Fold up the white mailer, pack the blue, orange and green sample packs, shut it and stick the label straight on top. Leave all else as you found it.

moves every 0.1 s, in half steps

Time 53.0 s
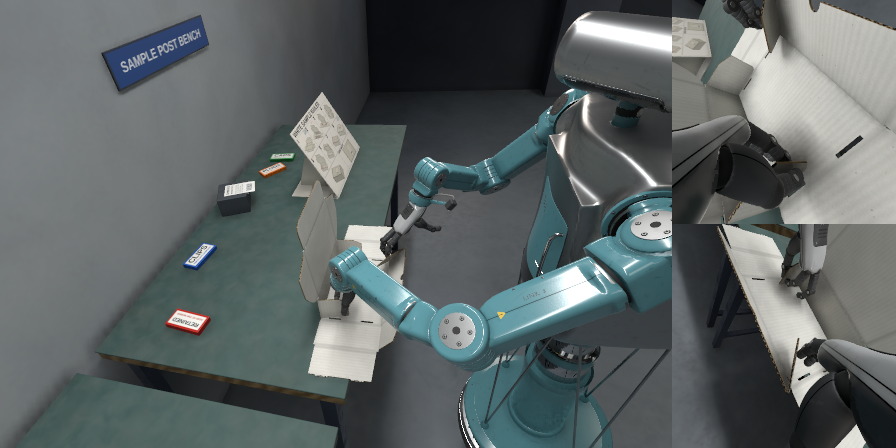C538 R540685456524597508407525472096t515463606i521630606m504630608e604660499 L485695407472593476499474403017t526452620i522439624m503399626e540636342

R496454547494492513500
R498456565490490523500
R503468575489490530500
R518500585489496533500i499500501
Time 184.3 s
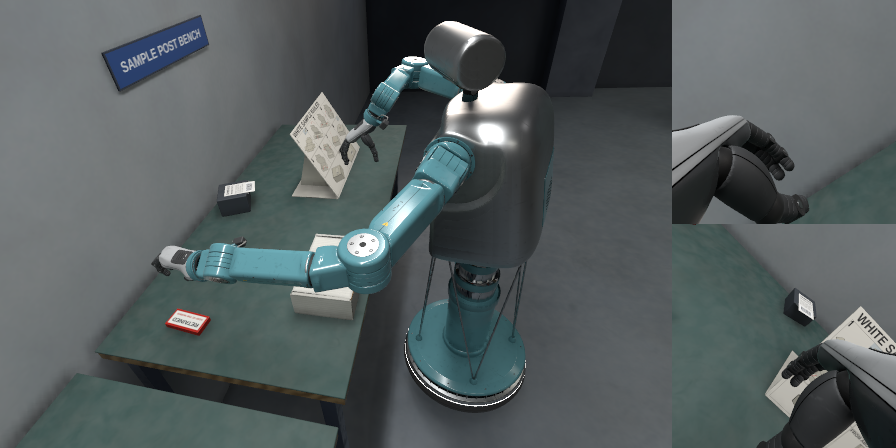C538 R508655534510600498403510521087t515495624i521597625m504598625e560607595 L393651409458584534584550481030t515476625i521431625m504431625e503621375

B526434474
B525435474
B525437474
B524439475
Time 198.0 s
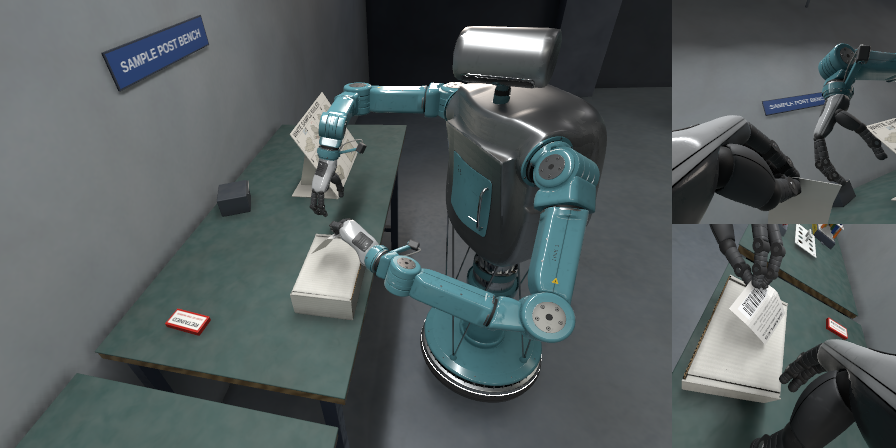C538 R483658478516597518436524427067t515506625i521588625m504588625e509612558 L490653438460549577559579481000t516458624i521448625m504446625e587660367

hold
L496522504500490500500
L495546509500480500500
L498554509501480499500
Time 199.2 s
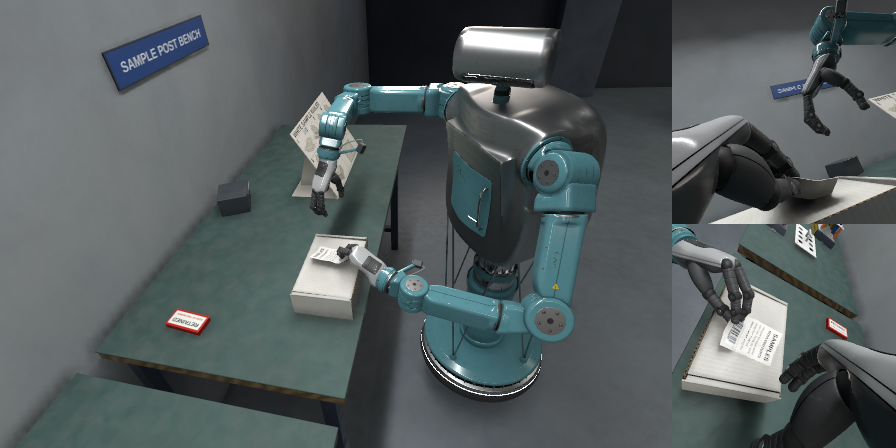C538 R483658478516597518436524427067t515506625i521588625m504588625e509612558 L492676440450549571561579488000t516458624i521448625m504446625e597674378

L503508500
hold
hold
L490482499
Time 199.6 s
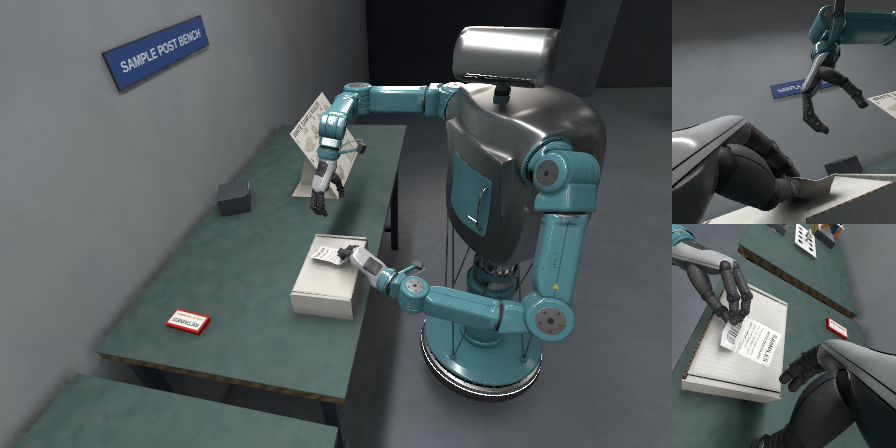C538 R483658478516597518436524427067t515506625i521588625m504588625e509612558 L492676440450549571561578488000t516458624i521448625m504446625e597675379

L479466500
L476460500
L477462501
L476464500
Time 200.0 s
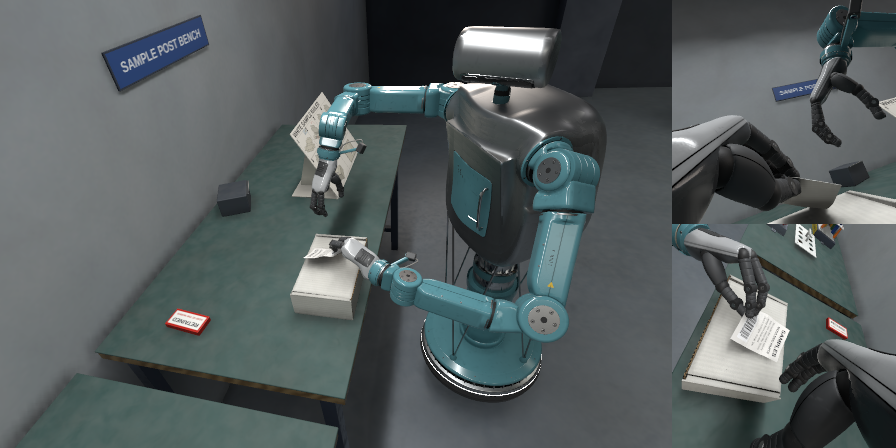C538 R483658478516597518436524427067t515506625i521588625m504588625e509612558 L487668440450549571561579488000t516458624i521448625m504446625e591670375

L473468500
L473472500
L475474501
L475474501
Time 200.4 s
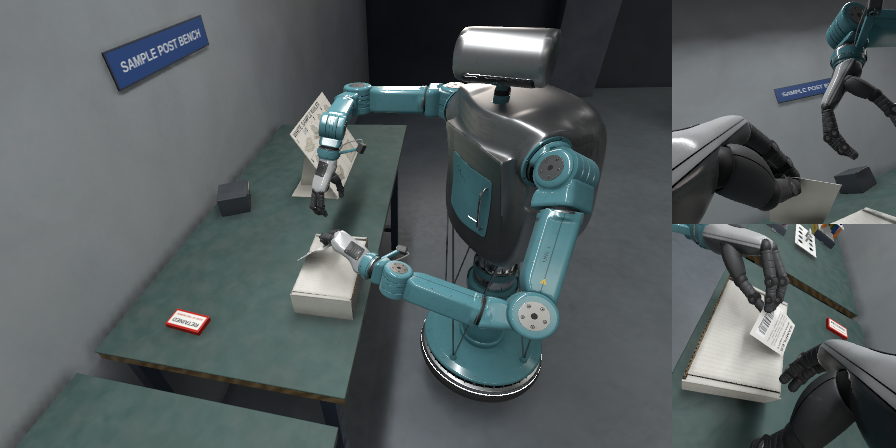C538 R483658478516597518436524427067t515506625i521588625m504588625e509612558 L482662440450549571561579488000t516458624i521448625m504446625e585666373

L473474500e470474492
L473472500
L474472499
L476474500
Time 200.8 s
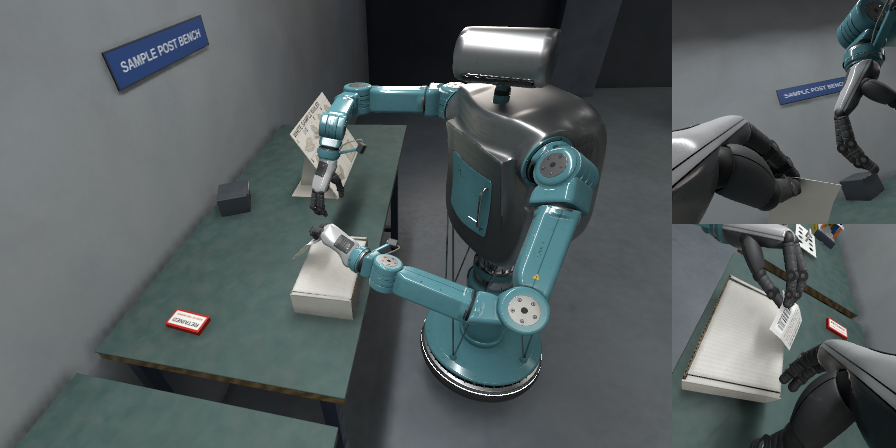C538 R483658478516597518436524427067t515506625i521588625m504588625e509612558 L476656440450549571561579488000t516458624i521448625m504446625e579660372

L480474501
L499478501500496500500t503492497i499506498
L523486502500494500500
L547492502500490500500
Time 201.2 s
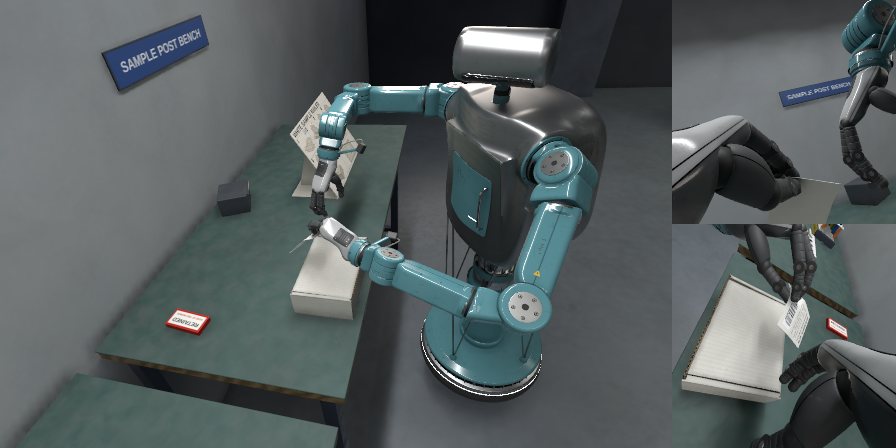C538 R483658478516597518436524427067t515506625i521588625m504588625e509612558 L477653440448549570561578490000t516458624i521447625m504446625e577655369

L560496502500490500500
L567496503500490500500
L561498504500490500500
L538500502
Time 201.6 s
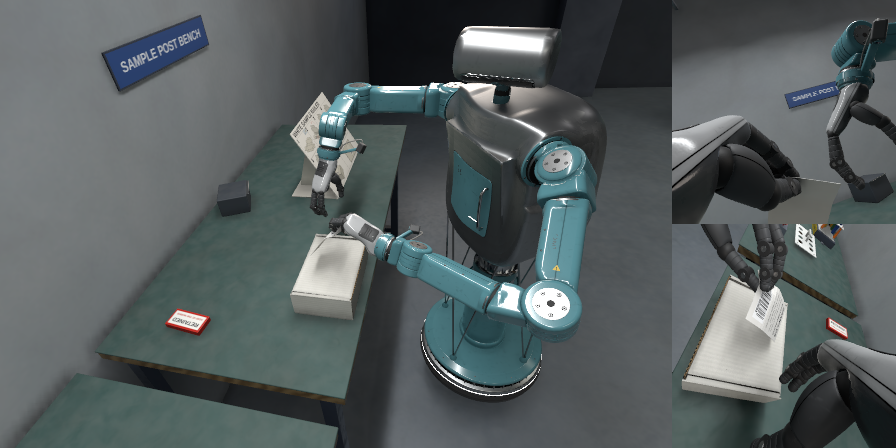C538 R483658478516597518436524427067t515506625i521588625m504588625e509612558 L489652440443549566562579495000t516458624i521447625m504446625e584645359

L514502502501498499500
hold
hold
hold
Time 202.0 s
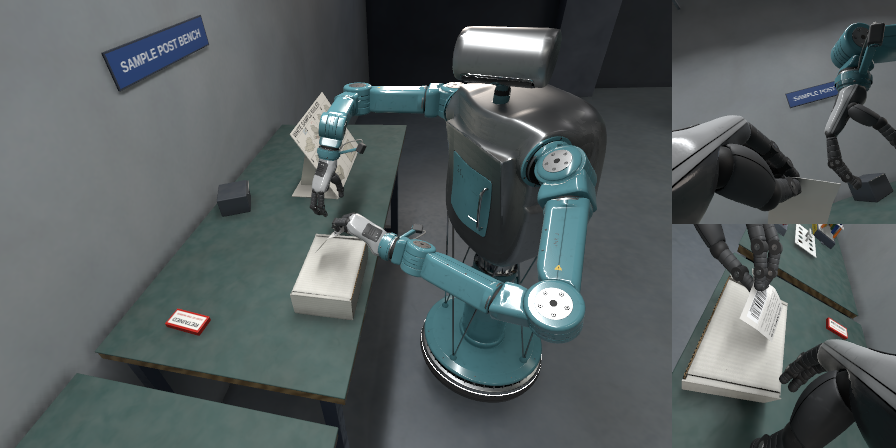C538 R483658478516597518436524427067t515506625i521588625m504588625e509612558 L491652440442549565562578496000t516458624i521447625m504446625e585644358

hold
L496522499499504501500
L493546499499506501500
L493558499500504500500
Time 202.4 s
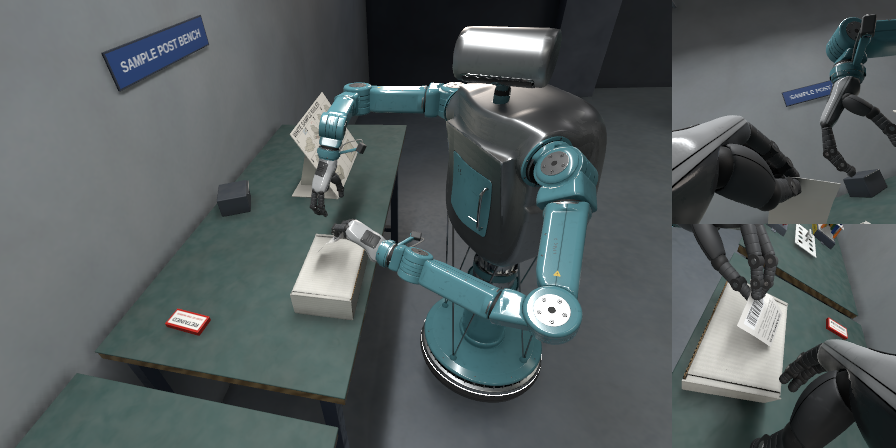C538 R483658478516597518436524427067t515506625i521588625m504588625e509612558 L490657440444549566562579494000t516458624i521447625m504446625e587651361

L497554500
L501552499e539590561
L504548498e538580563
L508542500500500500500
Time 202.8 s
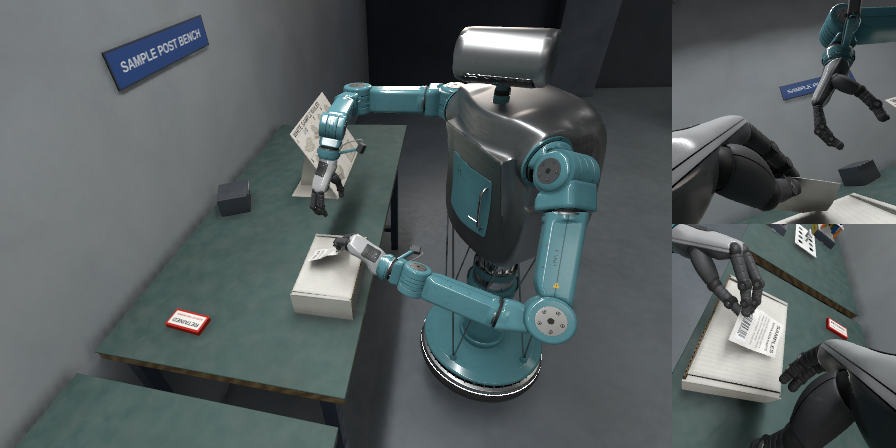C538 R483658478516597518436524427067t515506625i521588625m504588625e509612558 L490669440444549567562578494000t516458624i521447625m504446625e594669373

L510538501
L511536499
L510534501
L507522501
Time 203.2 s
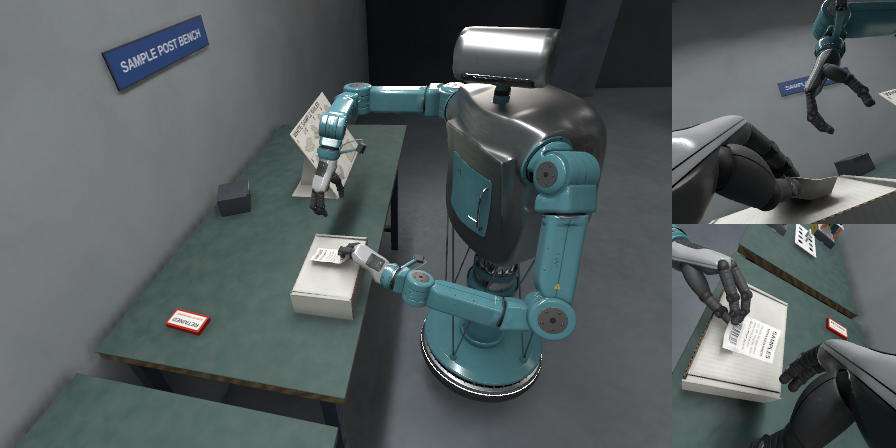C538 R483658478516597518436524427067t515506625i521588625m504588625e509612558 L493676440444549567562578493000t516458624i521447625m504446625e600677382

hold
hold
hold
R495516469
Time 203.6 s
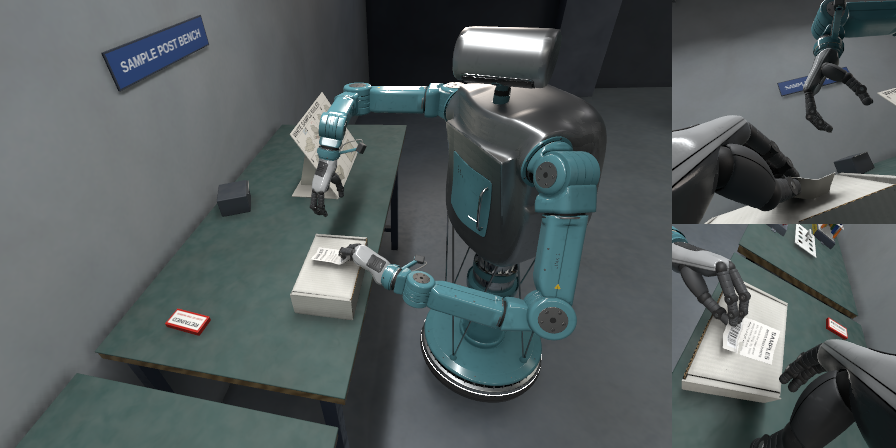C538 R483658477516597518436524427067t515506625i521588625m504588625e509612558 L493677440444549567562578493000t516458624i521447625m504446625e601678382

R489534440e488508441
R489544426
R489542428
R491542435
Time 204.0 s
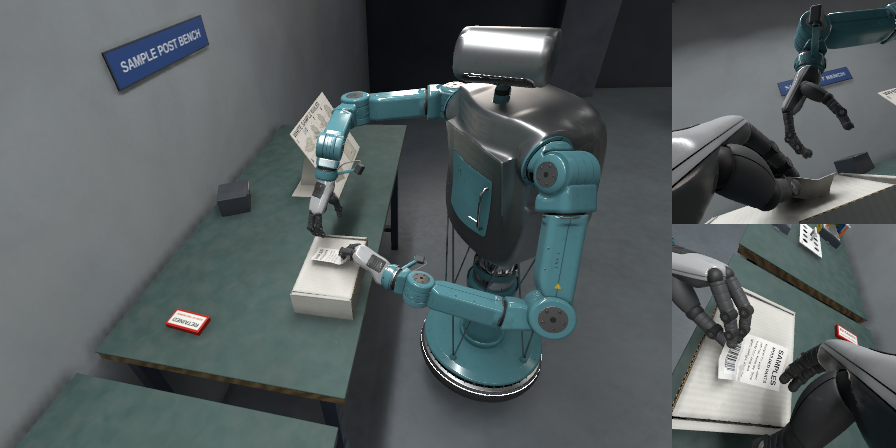C538 R481667462516597518436525427067t515506625i521588625m504588625e507615544 L493677440444549567562578493000t516458624i521447625m504446625e601678383

R492542442
R496540459
R499536477
R500530492
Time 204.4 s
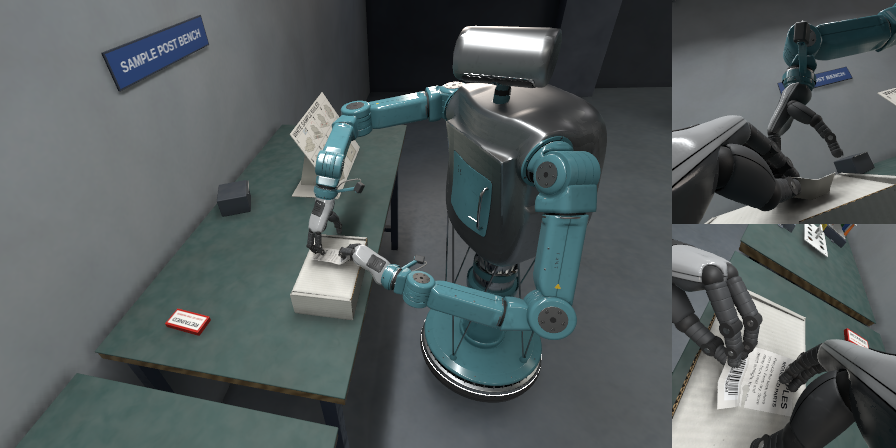C538 R480675455516597518436524427067t515506625i521588625m504588625e507619534 L493677440444549567562578493000t516458624i521447625m504446625e601678383

R501526499
R500516500
Ri501500500
Ri501501500
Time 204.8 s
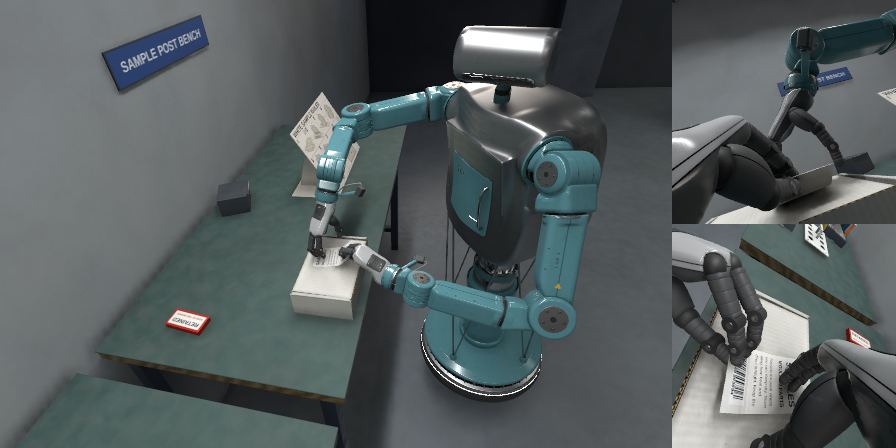C538 R480677455515597517436523427067t515506625i521587625m504588625e507621534 L493676440444549567562578493000t517458624i521447625m504446625e601678383

hold
R500500503 Lt501492497
R499482507i500502500m500501501
R495462514e496474510
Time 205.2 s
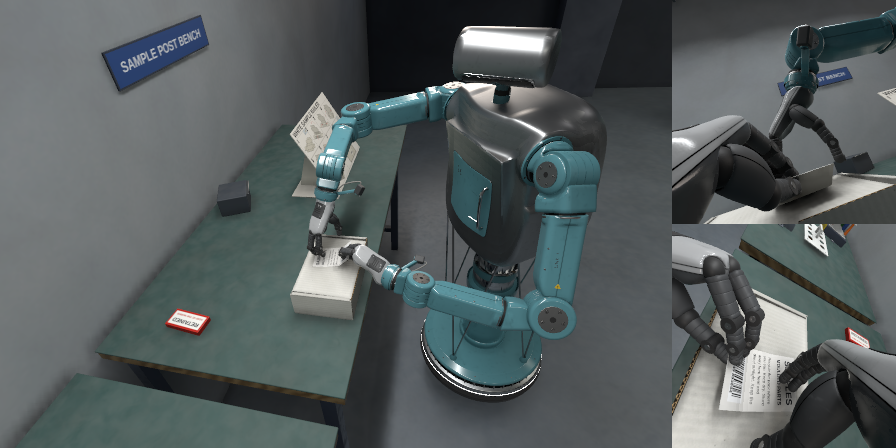C538 R480675456516597518436524427068t515506625i521588625m504588626e507620535 L493677440444549567562578493000t516458624i521447625m504446625e601678383

R497450530
R506450548 L497498500
R511452563 L490484499
R511456572i500499500m500500499 L482468500
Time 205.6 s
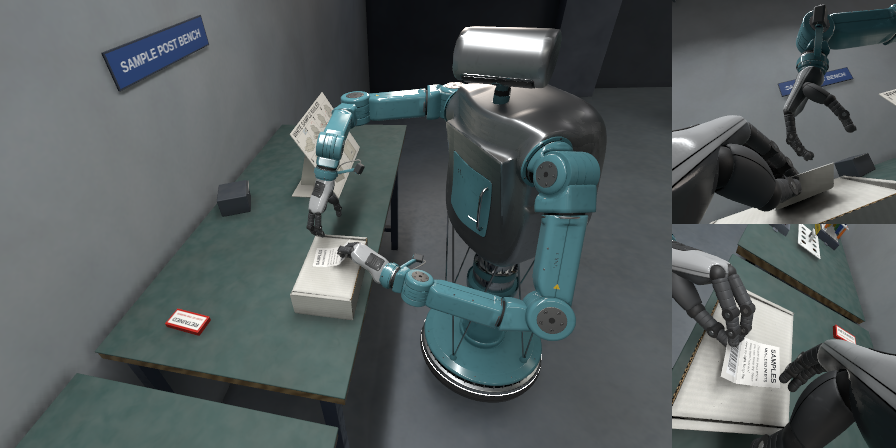C538 R481666464515597518436523427068t515506625i521589625m504589626e506615545 L492675440444549567562578494000t517458624i521447625m504446625e599677381

R513458576 L476462497t501494498i500506497
R513460570 L476462497t500495499i500505498m499500500
R508474545 L477466498
L476468497
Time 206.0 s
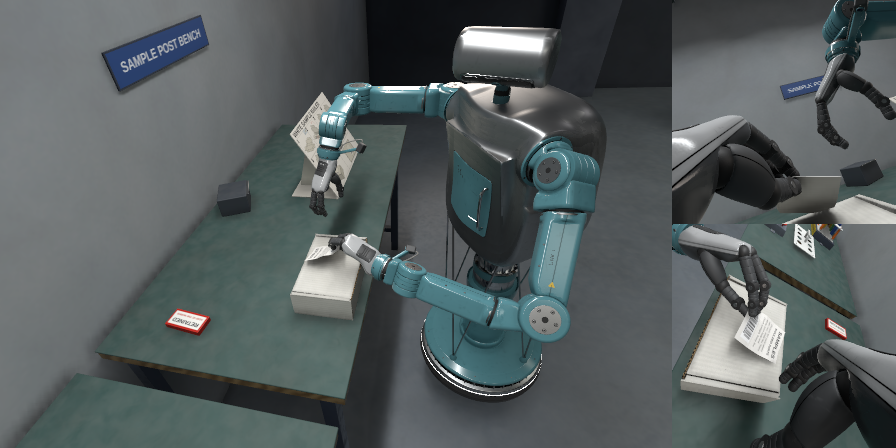C538 R483658478515597518436523427068t515506625i521588625m504588625e509612558 L487667440444549567562578493000t516458624i521447625m504446625e592670374

L473472497
L473474497
L474476499m501501499
L474474499t500495498
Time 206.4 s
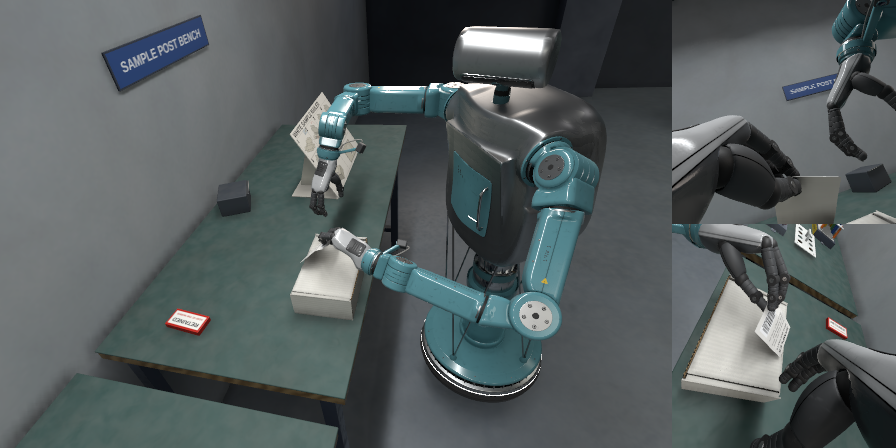C538 R483658478516597518436524427068t515506625i521588625m504588625e509612558 L481662440444549567562578493000t516458624i521447625m504446625e585664371

R500500500 L474474499t500494498i499507498
L473474497m500502500
L476474497
L480474498t501493497
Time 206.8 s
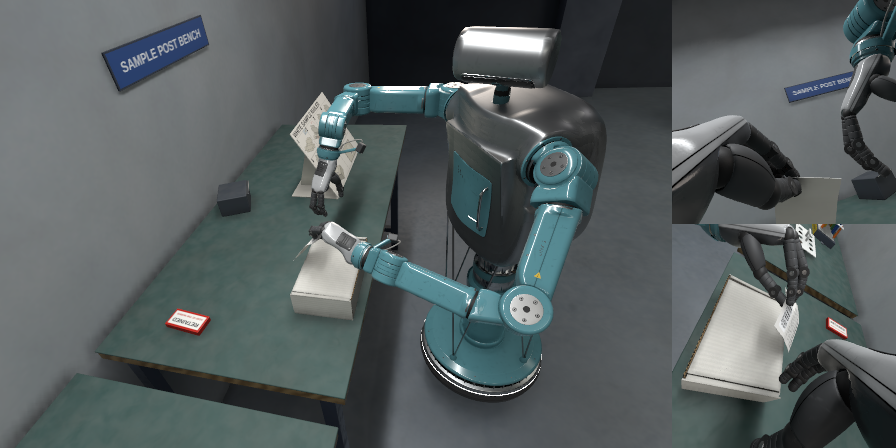C538 R483658478516597518436524427068t515506625i521588625m504588625e509612558 L475655439444549567562578493000t516458624i521447625m504446625e579658369

L496478499500502500500t501492497m500502499
L514484499500506500500i500507497
L537490498500508500500e525508490
Re500492500 L554496500500512500500t501491497e539512486
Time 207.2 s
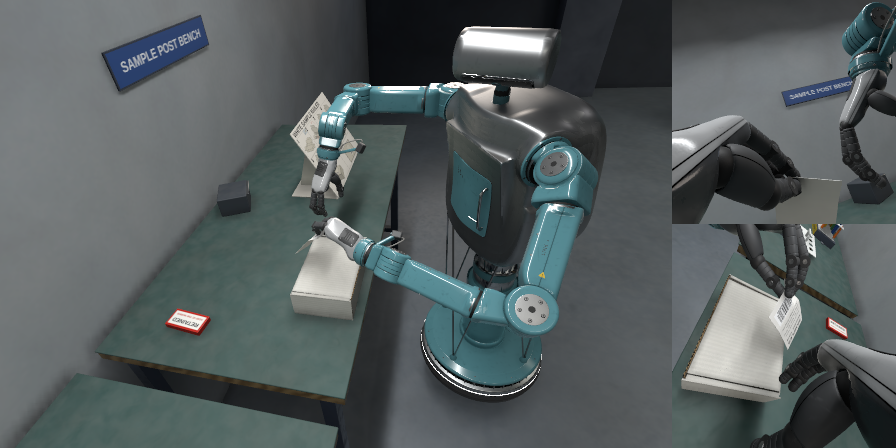C538 R483658478516597518436524427068t515506625i521588625m504588625e509612558 L480652439447550569561578491000t516458624i522448625m504446625e580656367

L562498499500512500500e548516489
L558498501500512500500m500502499e545518495
L537498501500508500500e527512497
Le508506500
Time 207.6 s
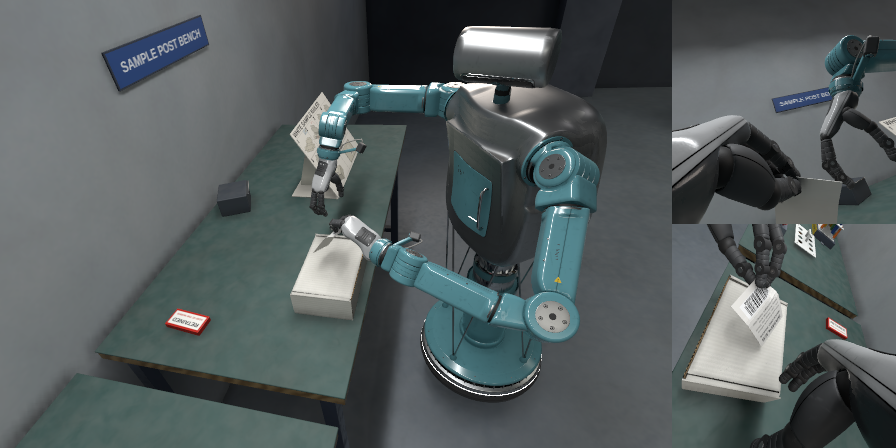C538 R483658478516597518436524427068t515506625i521588625m504588625e509611558 L490652439452550573561578486000t516458624i522448625m504446625e588658365

hold
hold
hold
L500500500
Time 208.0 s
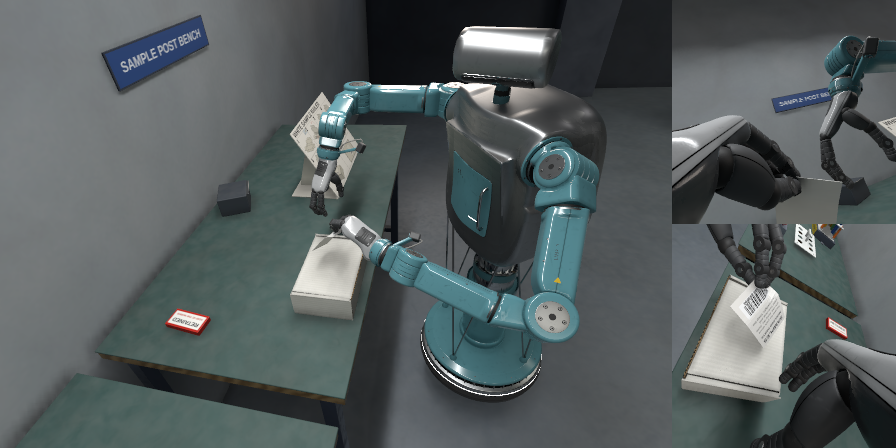C538 R483658478516597518436524427068t515506625i521588625m504588625e509611558 L490652439452550573561578486000t516458624i522448625m504446625e588658365

L499504501500494500500
L500510503500486500500
L502514504501480501500e482420457
L502524494500478500500e484436470
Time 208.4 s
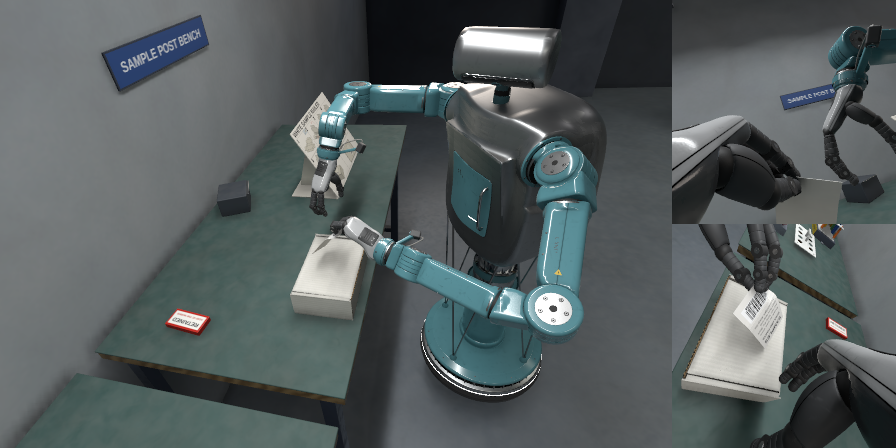C538 R483658478516597518436524427068t515506625i521588625m504588625e509611558 L490654440445549568561579494000t516458624i522448625m504446625e586649360

L500536492499478499500
L500544494499484499500
L499546499
L500548500
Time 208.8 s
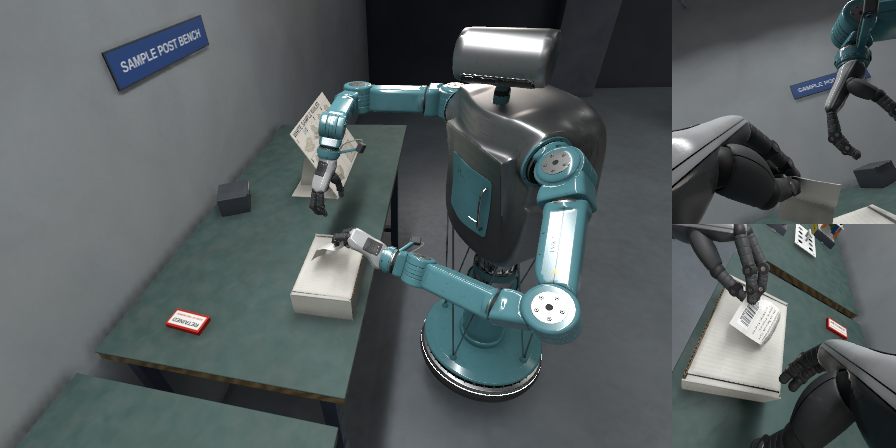C538 R483658478516597518436524427068t515506625i521588625m504588625e509611558 L489663438439550562562578499000t515457624i522448625m504446625e586648359

L501546501t500494498i499504498
L506542502
L510538501t501494498i499504499
L511536502
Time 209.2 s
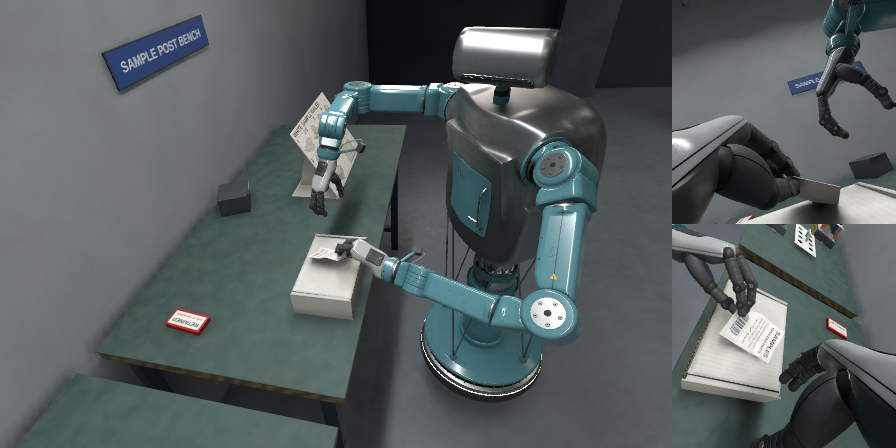C538 R483658478516597518436524427068t515506625i521588625m504588625e509611558 L491672438439550562562578499000t515457624i522447625m504446625e588654362

L511536502
L509528502
hold
hold
